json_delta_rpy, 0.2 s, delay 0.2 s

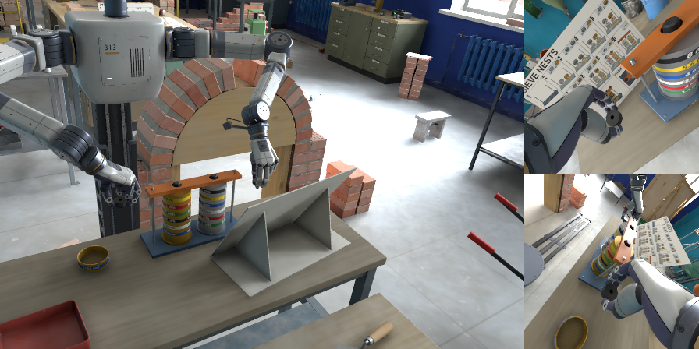R 540 -149 181, -1 0 -100, 3 100 0, 26, tips 16 26 124, 24 66 125, 6 67 125, -10 42 56, -22 41 51. L 525 300 137, 0 0 -100, -99 16 0, 26, tips 16 -25 124, 24 -66 125, 6 -65 126, -10 -43 56, -22 -41 51. Base. Camera 1554 -395 856, -72 50 -49, 52 85 10

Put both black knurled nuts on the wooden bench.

{"right": {"position": {"x": 0.1, "y": -0.2, "z": -22.3}, "rotation": {"roll": 0.1, "pitch": 0.0, "yaw": -8.0}, "grip": 0.11}, "left": {"position": {"x": -0.4, "y": -0.1, "z": -19.8}, "rotation": {"roll": -0.1, "pitch": -0.1, "yaw": -5.1}, "grip": 0.11}}
